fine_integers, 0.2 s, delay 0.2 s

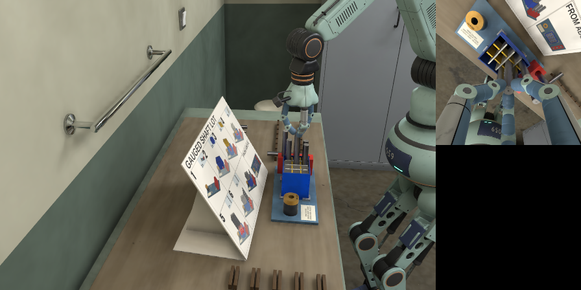R 469 103 220, 0 -1 -100, -8 -100 2, 10, tips 0 -12 146, 11 6 146, -12 7 146. Base. Camera 873 1107 750, -15 -87 -47, -98 18 -3
46867,10291,21957,31243,-1200,-43,963,0,-1211,14575,1134,616,14568,-1159,681,14586,0,0,0

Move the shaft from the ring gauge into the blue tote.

46879,10293,17982,31253,-1201,10,829,0,629,13527,-1211,-704,12925,1259,-750,12849,19,14,-2
